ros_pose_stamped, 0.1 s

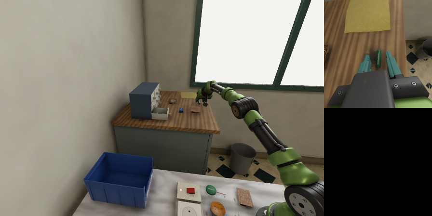R 656 -353 31, 61 -38 -70, -56 -83 -3, 40. Camera 54 445 405, 73 -54 -42, -59 -81 0
pose: {position: {x: 0.6559, y: -0.3531, z: 0.0314}, orientation: {x: 0.879, y: -0.274, z: 0.377, w: 0.100}}
gripper: {position: 0.0404}

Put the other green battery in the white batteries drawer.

pose: {position: {x: 0.6645, y: -0.3581, z: 0.0213}, orientation: {x: 0.878, y: -0.273, z: 0.380, w: 0.101}}
gripper: {position: 0.0004}
